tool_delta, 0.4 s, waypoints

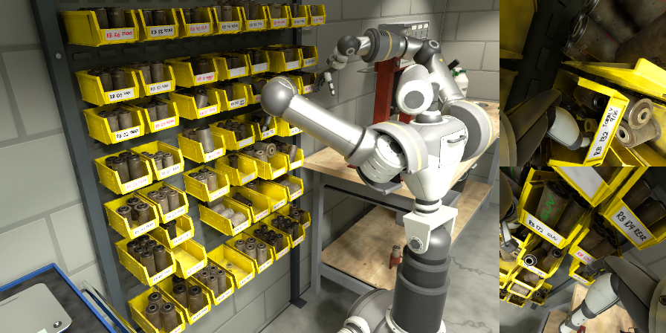R 278 285 1407, 0 100 0, -56 0 83, 81, tips 13 -10 103, 18 89 104, 3 90 105, -11 90 102, -24 88 86. L 12 425 1360, -35 93 -14, 51 6 -86, 15, tips 12 -20 105, 13 -59 105, 5 -36 63, -8 -34 56, -18 -33 50. Camera 1619, -2 39 92, 100 5 0

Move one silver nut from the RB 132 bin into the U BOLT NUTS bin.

R500501500 L500500501500500499497t500497500i500502500m500500500r500500500l500500500
